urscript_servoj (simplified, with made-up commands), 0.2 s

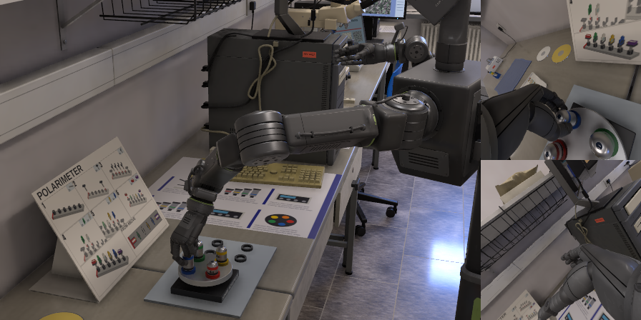R joints 6 43 33 139 70 -68 91, 443 -272 471, 48 86 -15, 87 -49 -6, 81, tips 13 -10 103, 18 89 104, 3 90 105, -11 90 102, -24 88 86. L joints 96 59 -130 94 66 -68 127, 487 413 100, -3 -19 -98, -16 -97 19, 19, tips 13 -24 104, 20 -56 105, 5 -56 105, -8 -34 52, -17 -33 47. Torso joints 779. Base. Camera -402 1450 871, 54 -76 -36, -81 -58 0
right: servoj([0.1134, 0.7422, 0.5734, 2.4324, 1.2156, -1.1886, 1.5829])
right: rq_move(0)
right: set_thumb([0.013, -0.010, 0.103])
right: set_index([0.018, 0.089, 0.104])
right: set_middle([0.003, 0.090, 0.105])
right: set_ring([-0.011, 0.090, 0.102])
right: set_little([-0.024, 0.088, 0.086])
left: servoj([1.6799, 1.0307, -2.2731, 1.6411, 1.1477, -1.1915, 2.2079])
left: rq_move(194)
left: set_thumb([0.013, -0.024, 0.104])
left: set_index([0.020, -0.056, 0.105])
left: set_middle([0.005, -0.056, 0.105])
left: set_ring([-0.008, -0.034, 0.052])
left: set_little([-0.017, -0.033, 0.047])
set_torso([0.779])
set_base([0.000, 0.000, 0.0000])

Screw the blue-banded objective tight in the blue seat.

right: servoj([0.1125, 0.7401, 0.5727, 2.4309, 1.2143, -1.1880, 1.5802])
left: servoj([1.6202, 1.1850, -2.1817, 1.7270, 0.9488, -0.9551, 1.6226])
left: rq_move(242)
left: set_thumb([0.015, -0.051, 0.093])
left: set_index([0.018, -0.042, 0.100])
left: set_middle([0.005, -0.044, 0.100])
left: set_ring([-0.008, -0.034, 0.051])
left: set_little([-0.017, -0.033, 0.046])
set_base([0.000, 0.000, 0.0001])
